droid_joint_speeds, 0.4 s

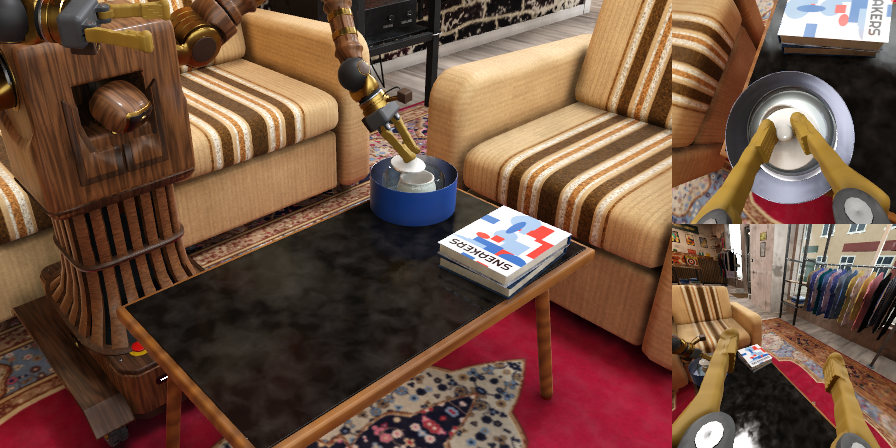R joints 146 48 61 126 28 17 109, 455 -38 948, 64 76 -7, 75 -65 -14, 100. L joints 163 56 -22 119 37 30 107, 421 532 561, 55 29 -78, 47 -88 0, 18. Torso joints 19. Camera 1381 -459 1189, -67 54 -51, 64 77 -2

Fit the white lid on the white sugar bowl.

[0.00, 0.00, 0.00, 0.00, 0.00, 0.00, 0.00, 0.00, -0.16, 0.12, 0.12, -0.11, -0.06, 0.01, -0.02, 1.00, 0.000]
